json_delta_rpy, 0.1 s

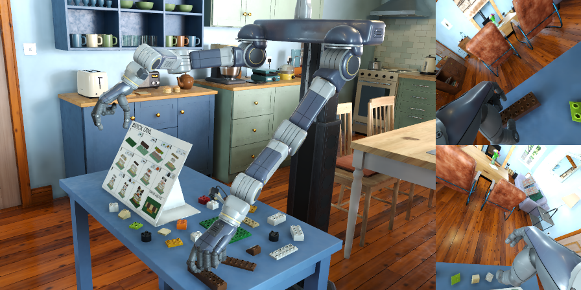R 712 -167 342, 0 0 -100, 92 -38 0, 60, tips 15 10 124, 24 84 125, 6 84 125, -10 40 67, -21 39 60. L 665 267 33, 0 0 -100, -100 -1 0, 27, tips 16 -18 106, 16 -75 108, 6 -44 74, -10 -40 66, -22 -39 59. Base. Camera 1239 975 641, -62 -73 -28, -77 64 3

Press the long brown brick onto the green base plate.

{"left": {"position": {"x": -0.4, "y": -0.3, "z": -7.2}, "grip": 0.27}}
